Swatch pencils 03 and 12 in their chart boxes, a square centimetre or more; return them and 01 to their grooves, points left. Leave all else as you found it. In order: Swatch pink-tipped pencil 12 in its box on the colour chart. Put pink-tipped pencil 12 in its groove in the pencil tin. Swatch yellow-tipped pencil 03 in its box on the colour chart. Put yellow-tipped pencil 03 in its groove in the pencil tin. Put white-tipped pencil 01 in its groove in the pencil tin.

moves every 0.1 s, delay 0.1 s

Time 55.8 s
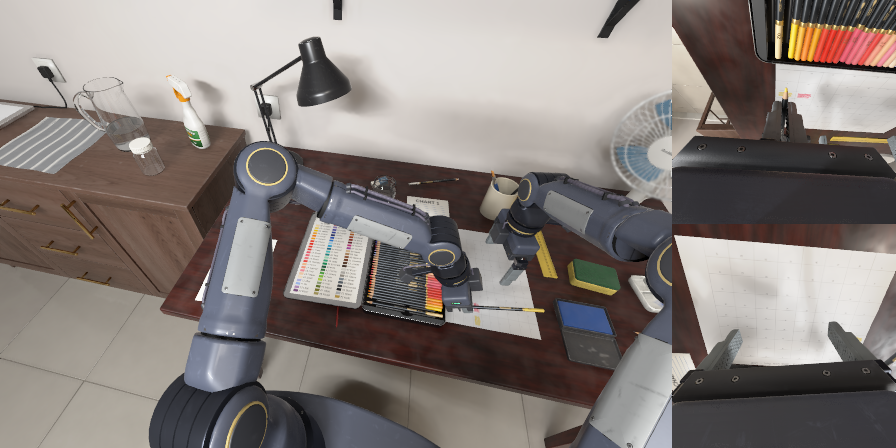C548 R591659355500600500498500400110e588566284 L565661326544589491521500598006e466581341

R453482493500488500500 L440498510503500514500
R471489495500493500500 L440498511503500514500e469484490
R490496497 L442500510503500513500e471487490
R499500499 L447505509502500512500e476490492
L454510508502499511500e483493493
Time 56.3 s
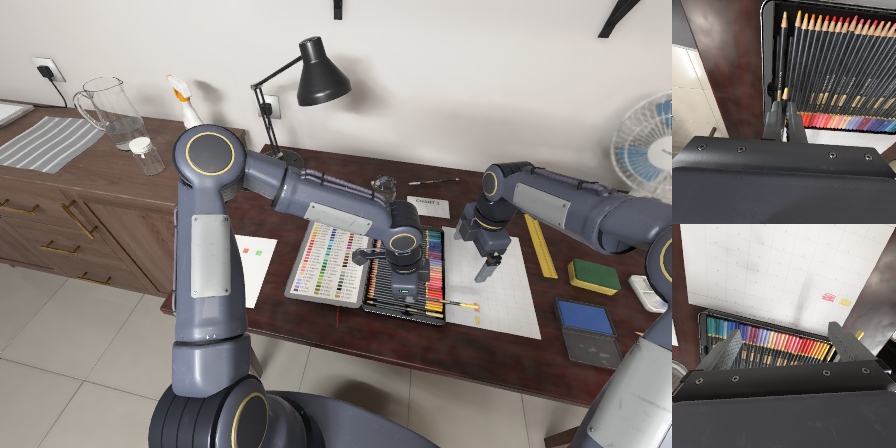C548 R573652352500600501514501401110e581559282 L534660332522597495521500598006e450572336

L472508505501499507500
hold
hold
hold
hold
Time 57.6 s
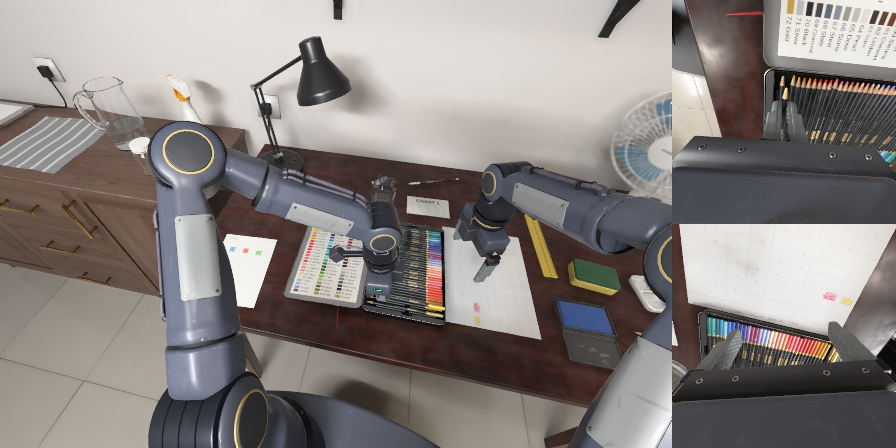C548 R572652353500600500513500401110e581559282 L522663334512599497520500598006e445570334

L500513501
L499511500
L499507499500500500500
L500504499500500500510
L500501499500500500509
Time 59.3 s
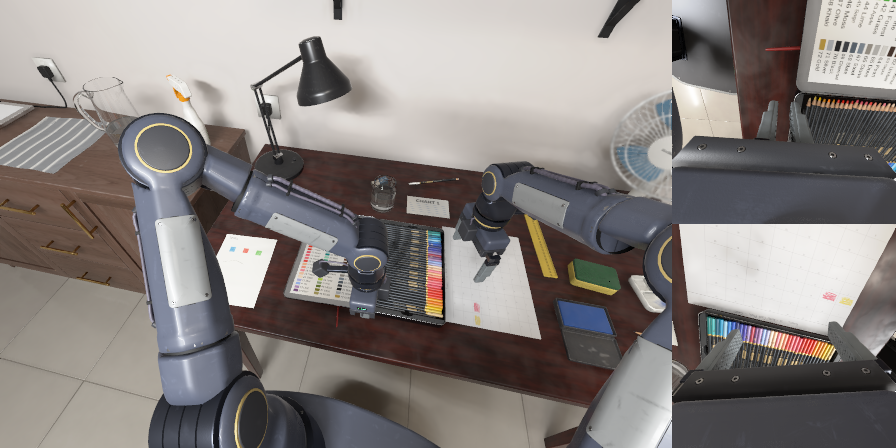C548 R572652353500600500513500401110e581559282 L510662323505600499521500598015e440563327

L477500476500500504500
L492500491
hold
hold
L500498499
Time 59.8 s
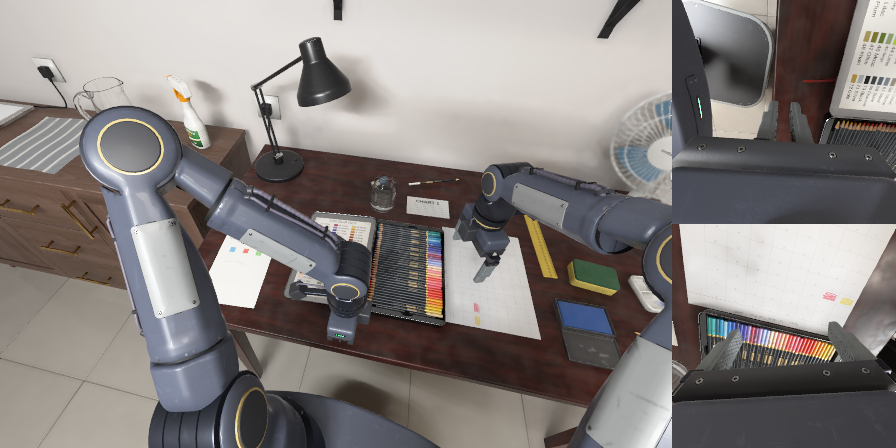C548 R572653353500600500513500401110e581559282 L500662313500600500521500598015e438558322

R500494499e500497501 L500494499e499496500
R500486499e500489501 L500487499e500488501
R500477499500499500500e500481501 L500479500e499480500
R500474499e500478500 L500474499e498477498
R500474499500500500500e500479500 L500474499e498477498
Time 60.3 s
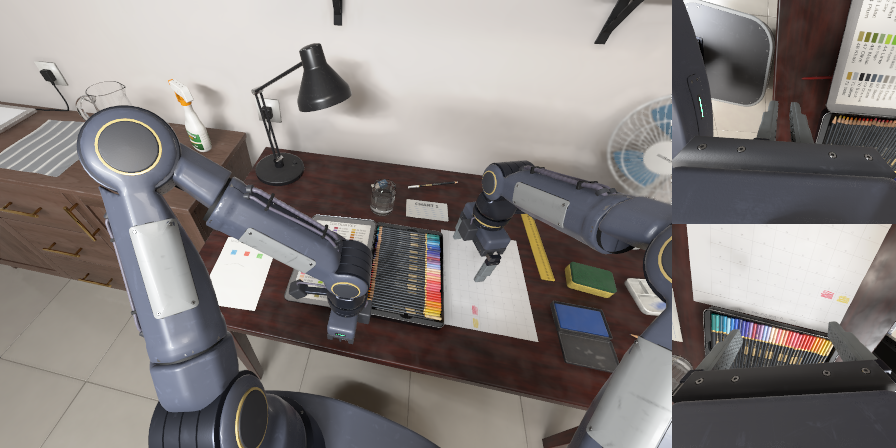C548 R572652353500600500514500401110e581559282 L500662313500600500521500598015e437557321

R500476499e500479500 L500476499e499478499
R500480499e500481501 L500480499e500480501
R500483499e500482503 L500483499e501482503
R500490499e500486504 L500489499e503487506
hold
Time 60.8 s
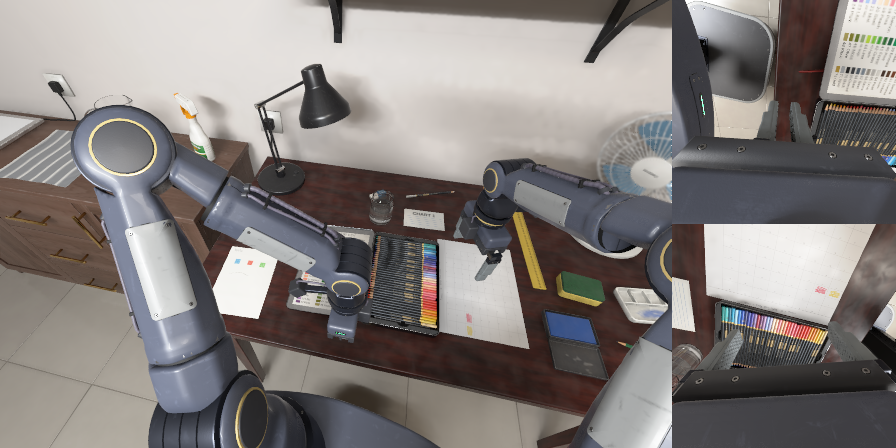C548 R572651353500600500514500401110e581559282 L500661313500600500521500598015e437557321

R500500499
L500500499
hold
hold
B504501500
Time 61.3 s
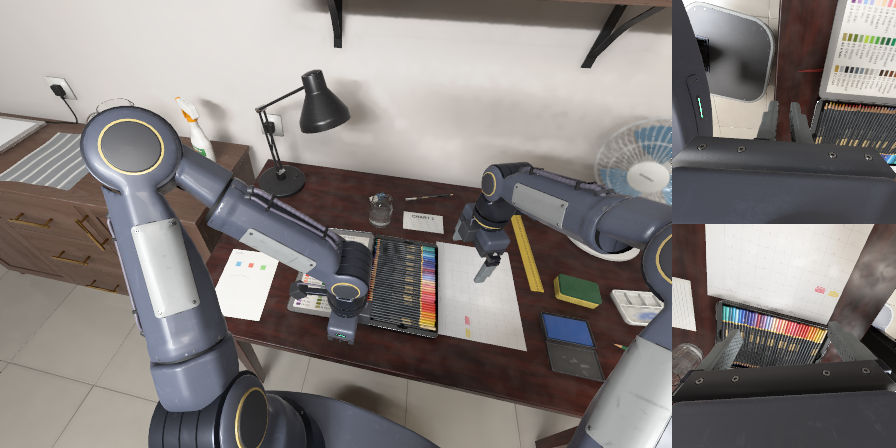C548 R572653353500600500514500401110e581559283 L500662313500600500521500598015e438558322

B513504500
B525507500
B536510500
B547513500
B554516500
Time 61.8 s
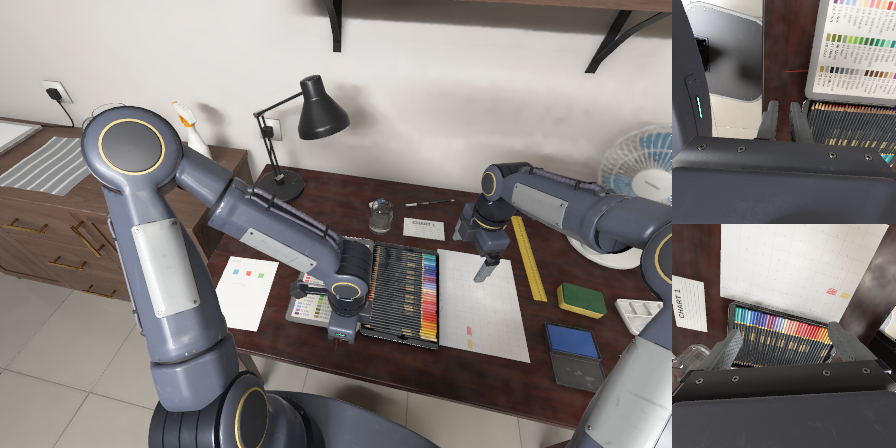C548 R572653353500600500514500401110e581560284 L500662313500600500521500598015e438558323

B560517500
B563518500
B565519500
B564519500
B560517500
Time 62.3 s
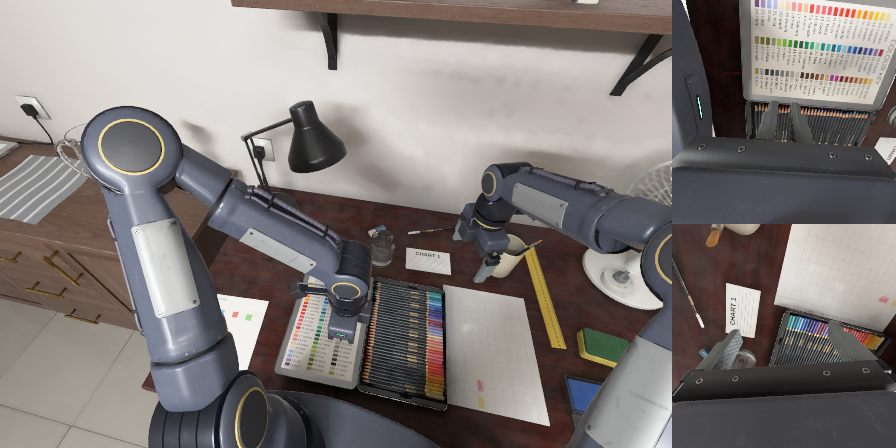C548 R572653353500600500514500401110e581560283 L500662313500600500521500598015e438558322

B553515500
B546513500
B537510500
B526507500
R500499498 B514504500
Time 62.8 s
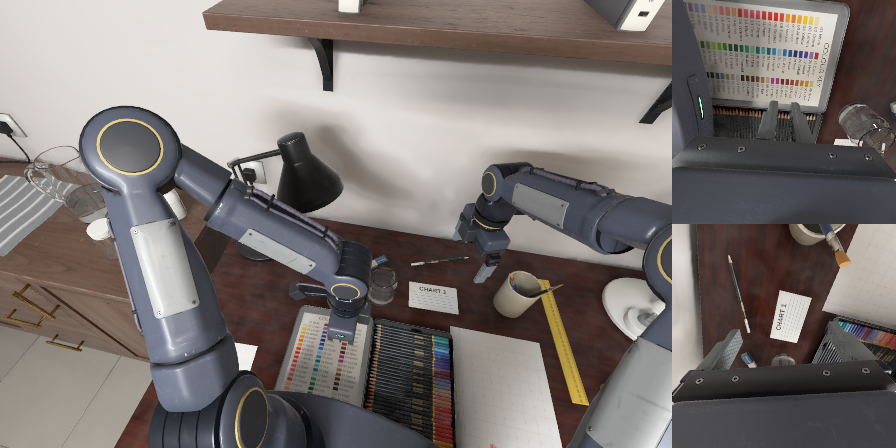C548 R572653352500600500514500401110e581559282 L500662312500600500521500598015e438558321

hold
hold
hold
hold
hold
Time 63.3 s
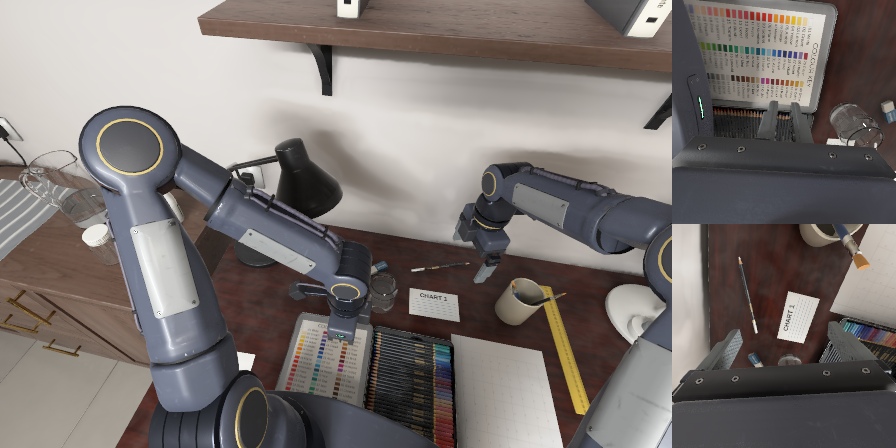C548 R572652353500600500514500401110e581559283 L500662313500600500521500598015e438558322

hold
hold
R501513510500500500473
R503526521500500500460
R504536529500500500460
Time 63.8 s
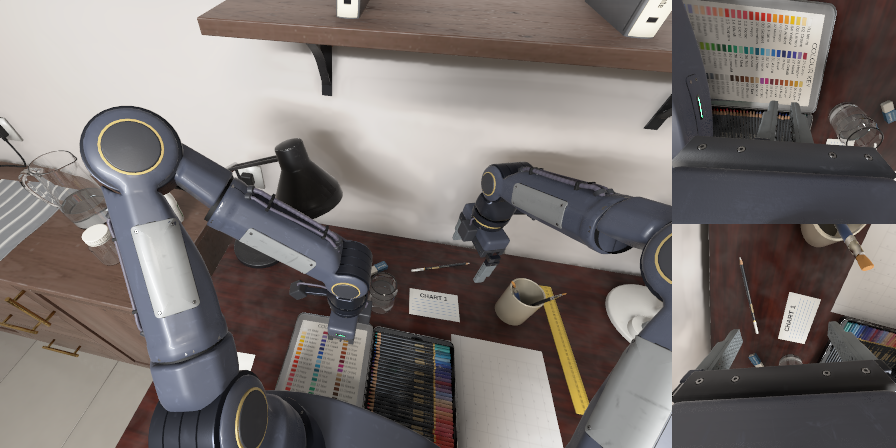C548 R572654354500600500514500401110e581561284 L500662313500600500521500598015e438558322

R504536529500499500460
R503538529500499500460
R503538528501500500460
R503538523501500500460
R502535517501500499466
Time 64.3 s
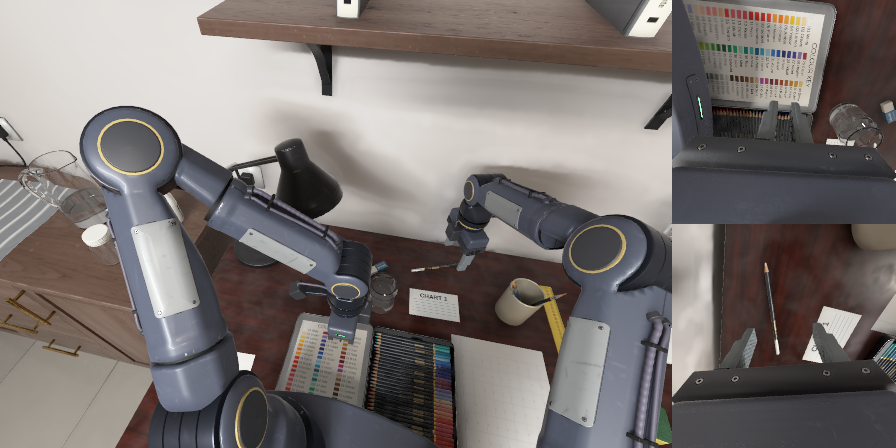C548 R574674369500600499515499401064e579580299 L500662313500600500521500598015e438558322

R501522509
hold
hold
hold
hold
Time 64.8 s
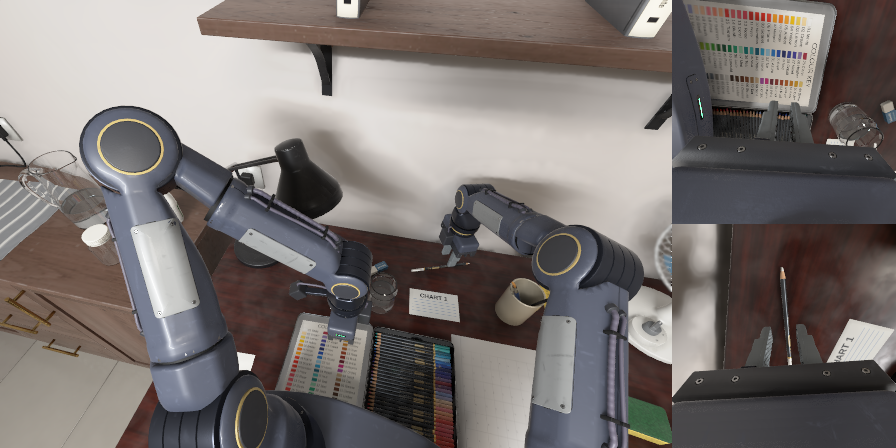C548 R575684374500600500515500401030e578589304 L500662313500600500521500598015e438558322

hold
R502509498500500501486
R504518497
R503520497
R501515499
R500510499
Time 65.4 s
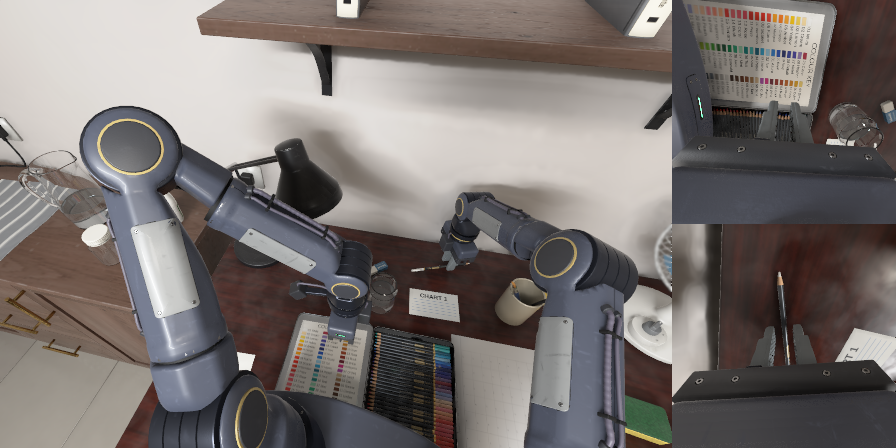C548 R576690374500600500515500401016e579593305 L500662313500600500521500598015e438558322

R500507499
R500503499
hold
R500502499500500500484
hold
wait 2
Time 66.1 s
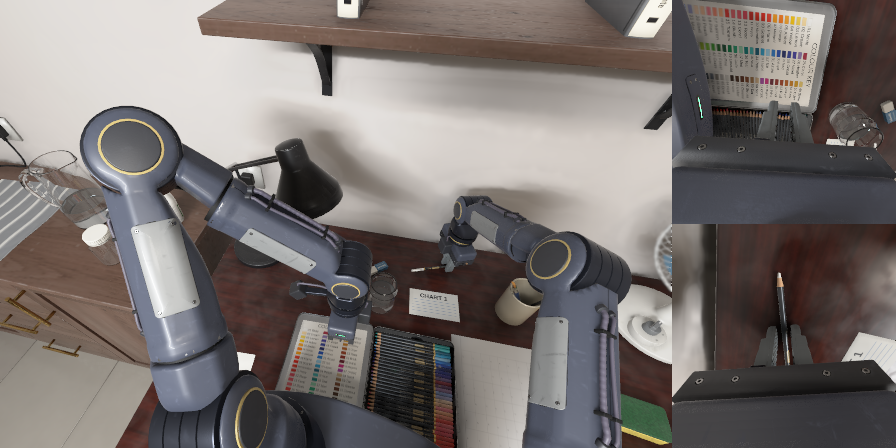C548 R576692374500600500515500401017e579595306 L500662313500600500521500598015e438558322

hold
hold
hold
hold
R500481498
R499460496
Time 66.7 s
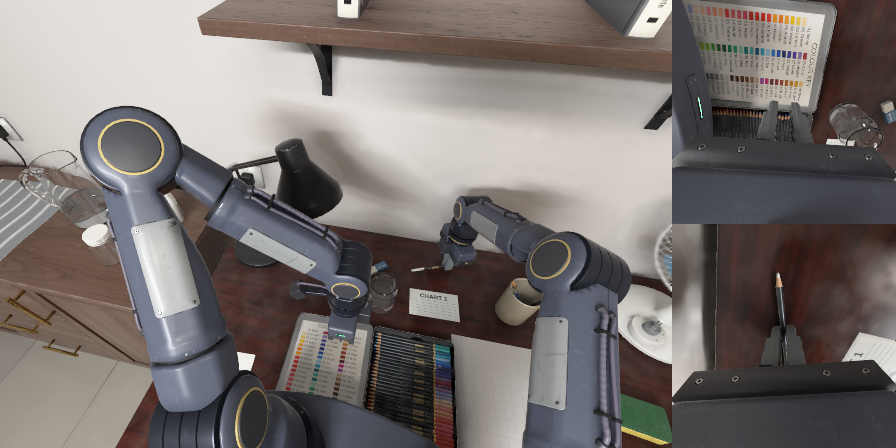C548 R576692374500600500515500401006e579595306 L500662313500600500521500598015e438558322

R498446488
R495450476
R494461463
R492474453
R491486445
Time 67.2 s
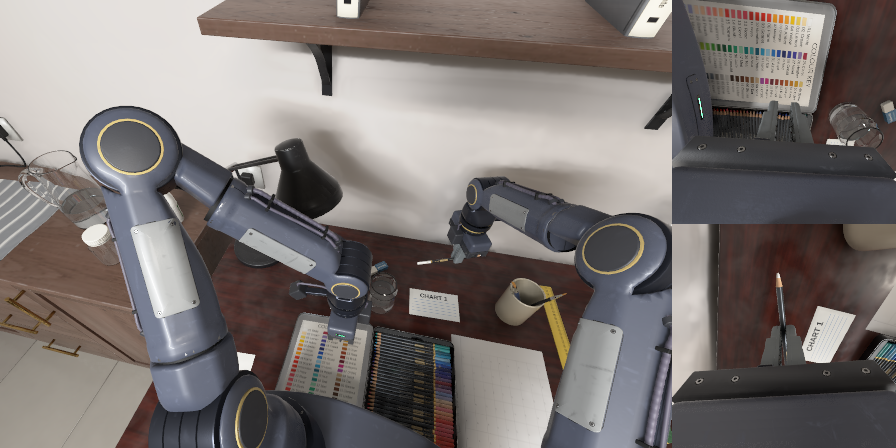C548 R574670363500600501515501401006e580575296 L500662313500600500521500598015e438558322

R490494443
R490499442
R489501443
R490506447
R492509455
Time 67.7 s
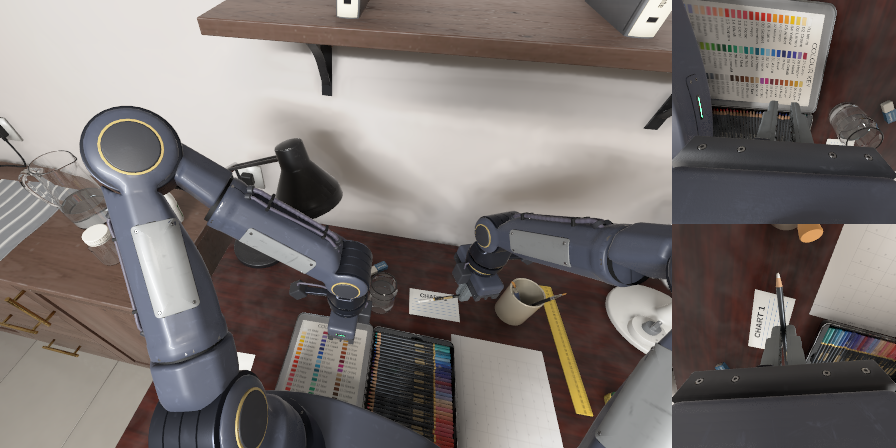C548 R569668334500600501515501401006e583557279 L500662313500600500521500598015e438558322

R496508473
R498503490
hold
hold
R500499499 B499500500
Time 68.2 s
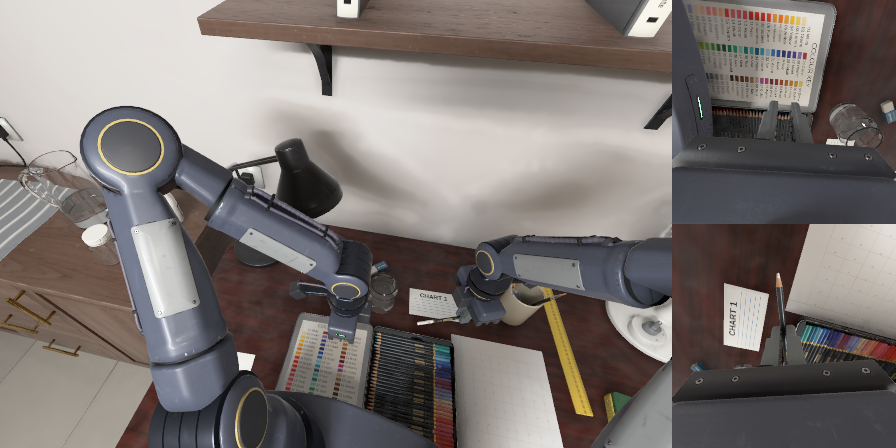C548 R567671325500600500515500401006e582554274 L500662313500600500521500598015e438558322

B493501496
B480502489
B465503480
B453505474
B444506469
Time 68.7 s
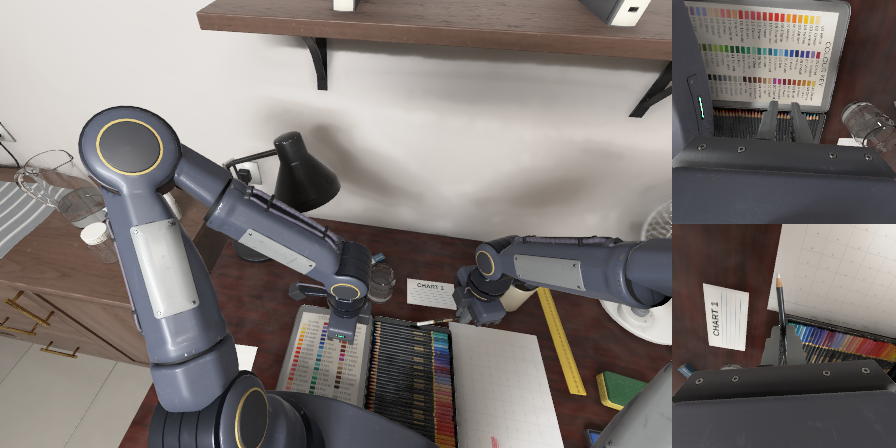C548 R567671324500600500515500401006e583553276 L500662312500600500521500598015e437557322

B438507466
B438507465
B439507465
B446506469
B455505475
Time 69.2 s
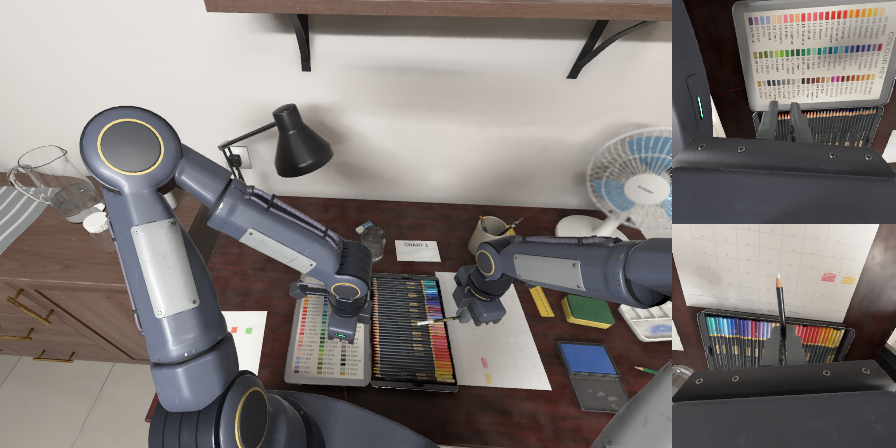C548 R567670325500600500515500401006e583553278 L500662313500600500521500598015e438558324

B466504481
B480502488
hold
hold
hold
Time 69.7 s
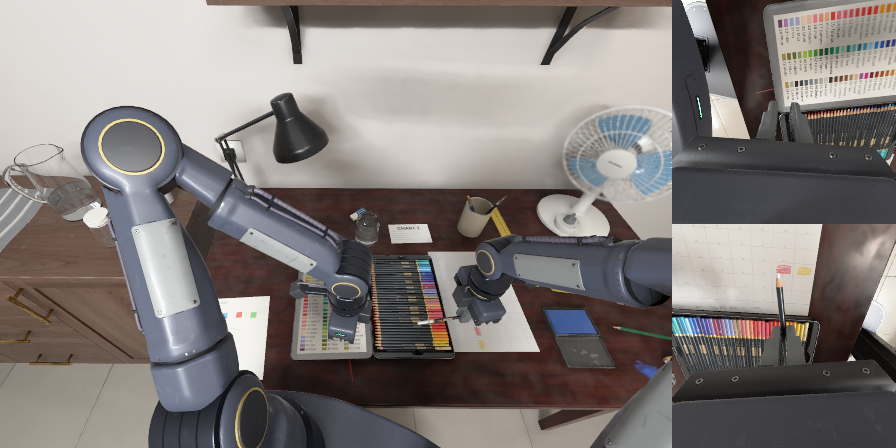C548 R567670325500600500515500401006e583554275 L501662313500600500521500598015e438558323

hold
hold
hold
hold
R495494497500513500500 L482500500
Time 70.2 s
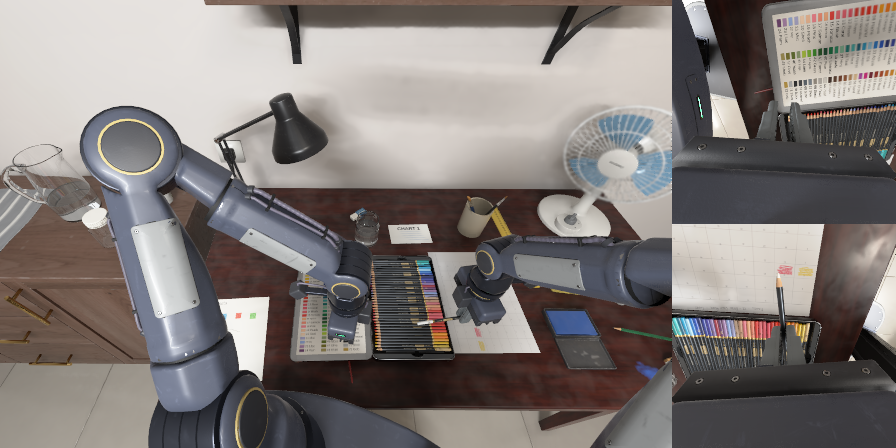C548 R567670325500600500515500401006e582553274 L500662313500600500521500598015e438558322

R490490495500526499500 L463500501
R486490493500534498500 L451499502
R485495493500537499500 L450499502
R485497493500539499500 L449500503
R485498492499538499500 L450500503
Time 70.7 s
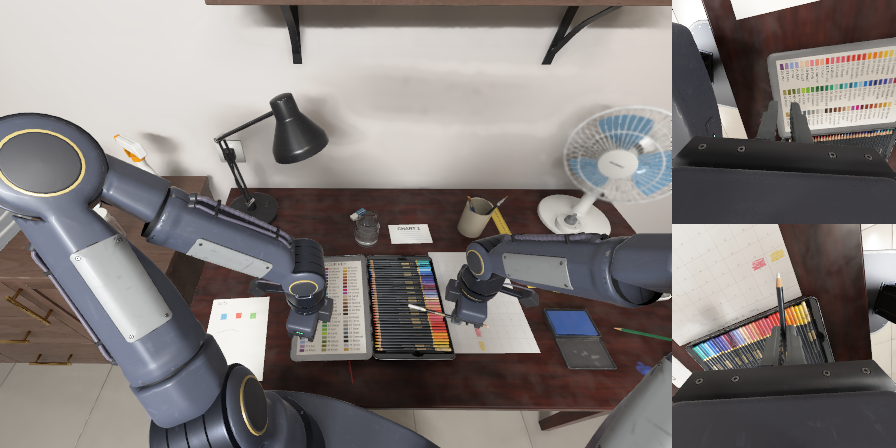C548 R562667322501600500464500407006e576550273 L480662314500600500521500598015e425551307

R485499492499538499500 L450500502
R485500492499539499500 L449499502
R485500492499539500500 L448499502
R485500492499539500500 L450499502
R485500493499539500500 L451500502
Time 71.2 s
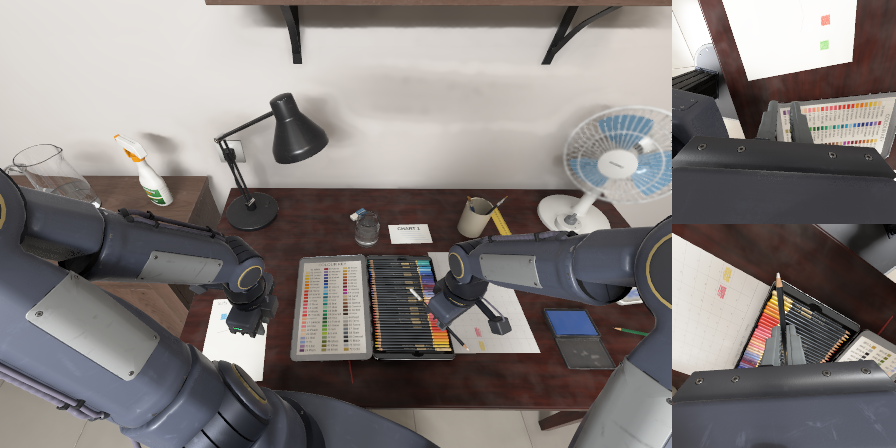C548 R554667319501600497413500452006e565547274 L454662316500600500520500598015e425541281

R484500493499539500500 L457499502
R484501492499539500500 L472499501
R484502492499539500500
R485503492499539500500
R485504493499539501500 L501499499
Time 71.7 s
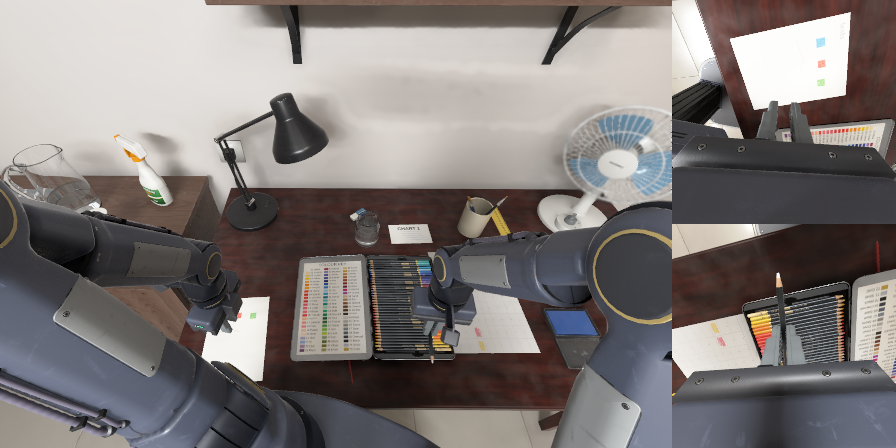C548 R546668315499600495402500520006e555546274 L439663317500600500521500598015e431538275

R486505493499539501500
R486507493499539501500e478502502
R487509494499539501500
R489511495499538501500
R492513497500538501500
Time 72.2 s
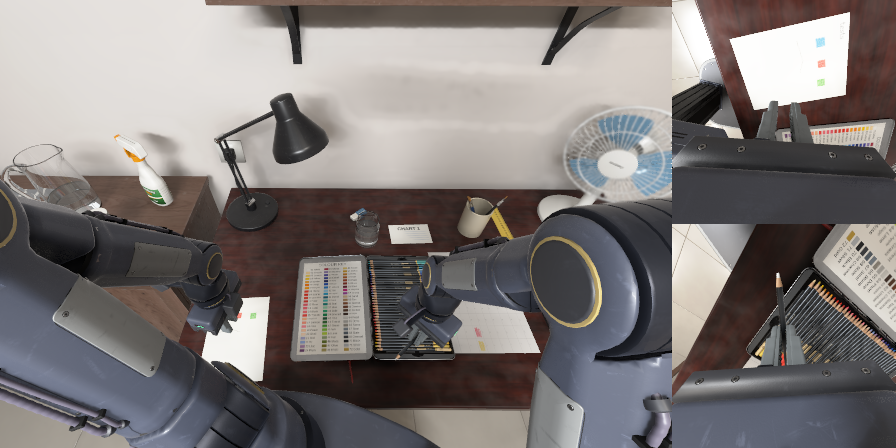C548 R538672312494600495438500579006e544546274 L440663317500600500521500598015e431538276

R495515497500539501500
R497517498500538501500
R499517499500534501500
R500511499500520501500
hold
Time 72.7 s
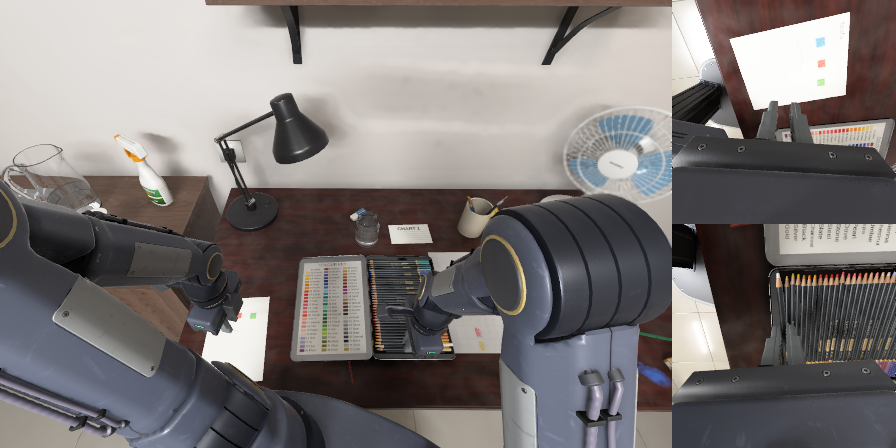C548 R536680312491600500498500600006e538550279 L440663317500600500521500598015e430538276

hold
R500499499500500500500
hold
hold
R501505498
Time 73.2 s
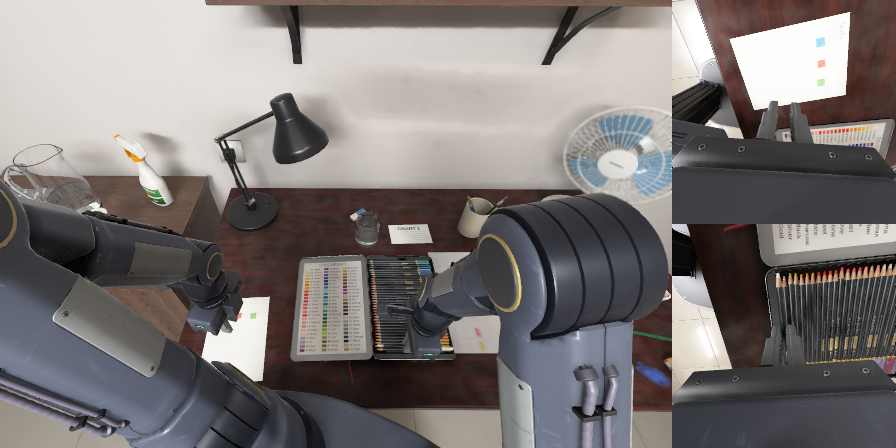C548 R536681312490600500501500600006e537551280 L440663317500600500521500598015e430538276

R502511498
R502513498
R501511499
R500507499
R500504499501500500510
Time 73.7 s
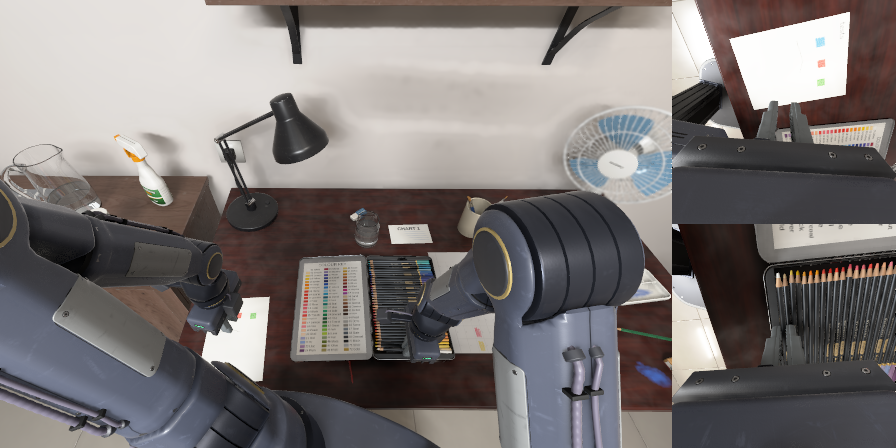C548 R537686312490600500501500600006e539554284 L440663317500600500521500598015e430538276

R500502499501500500509
hold
hold
hold
hold
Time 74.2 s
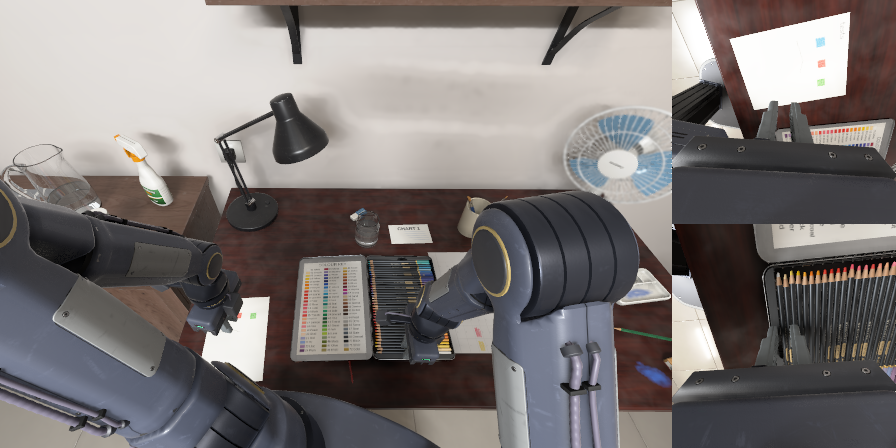C548 R536687312490600500501500600015e539555285 L440663317500600500521500598015e430538275

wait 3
R501480497500500499527
R502460495500500498540
R502449491500500496540
R502449487500500495540
R503452483500500495540
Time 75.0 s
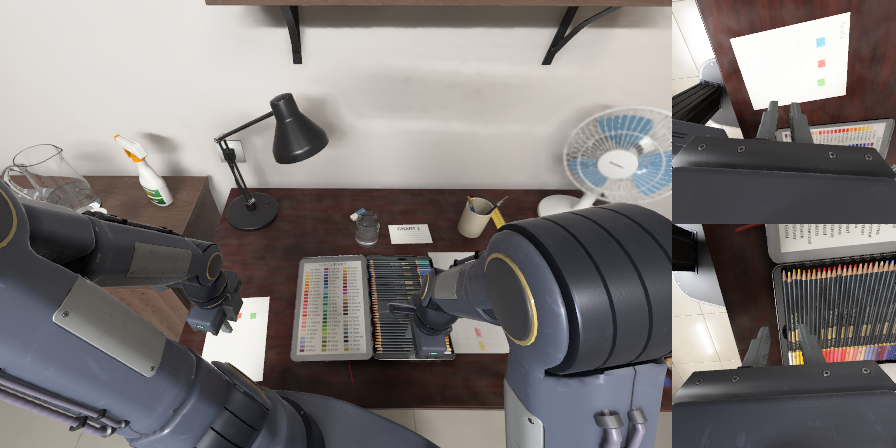C548 R537671310494600501501499600043e535547272 L440663317500600500521500598015e430538276

R504457483499500495540
R503473488499500496540
R501490494500500498531
hold
hold
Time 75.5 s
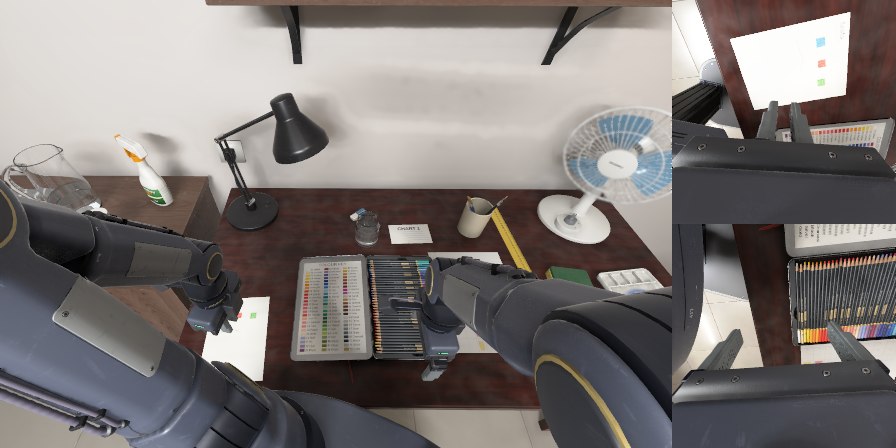C548 R538657304500600500500500600110e532539253 L440663317500600500521500598015e430538276

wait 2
L500499499500500500540
L500499499500500500540
L500499499500500500540
L501499499501500500540
L501500499501500500540
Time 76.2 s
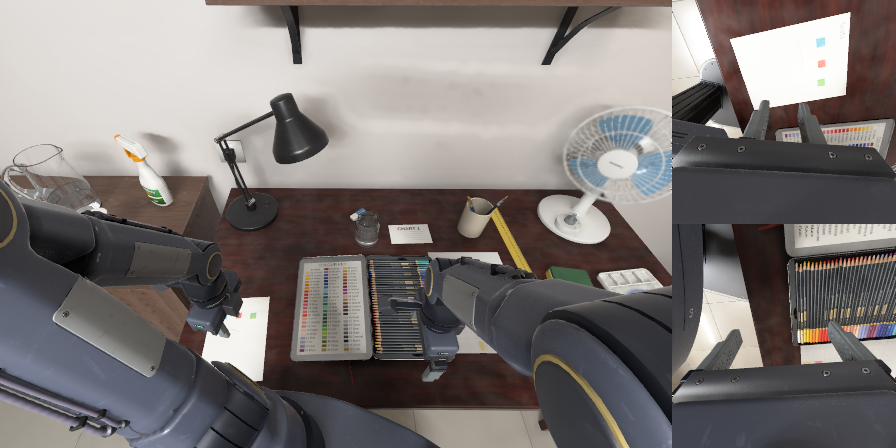C548 R538657304500600500500500600110e532539253 L440662317500600500521500598043e431538276

L501500499500500500540
L500499499500500500540
L500499499500500500540
L500499499500500500527
hold
